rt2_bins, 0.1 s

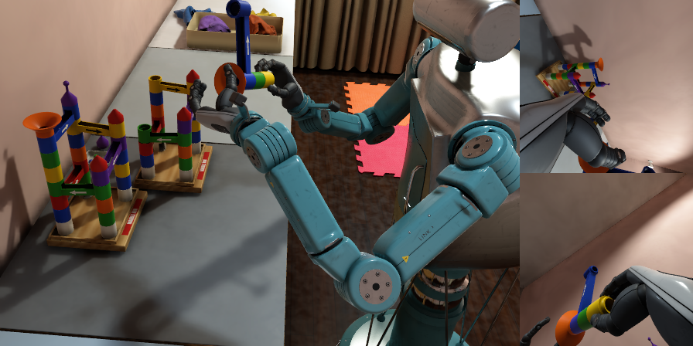R 492 -77 1144, 46 82 35, 44 -55 71, 29, tips 17 24 124, 21 67 125, 4 69 125. L 587 123 1228, 15 -89 42, -80 14 59, 55, tips 15 -12 124, 21 -82 125, 5 -82 125. Base. Camera 447 1058 1663, 4 -82 -57, -100 -7 4

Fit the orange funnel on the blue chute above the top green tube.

0 128 128 128 128 128 128 218 128 128 128 128 128 128 128 128 128 128 128 128 128 128 128 109 128 128 128 128 128 128 128 128 128 146 125 125
